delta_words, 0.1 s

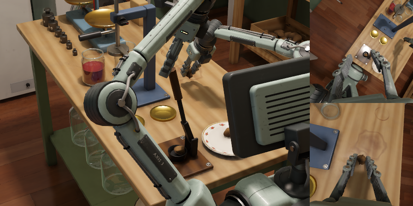R 128 936 1622, -24 86 44, 88 0 47, 27. L 37 623 1122, -31 92 26, 26 -18 95, 60. Camera 1797, 0 55 83, 100 0 0

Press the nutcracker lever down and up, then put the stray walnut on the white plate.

R right 8 up 32 near 25 tipaway 0 close 27 L right 0
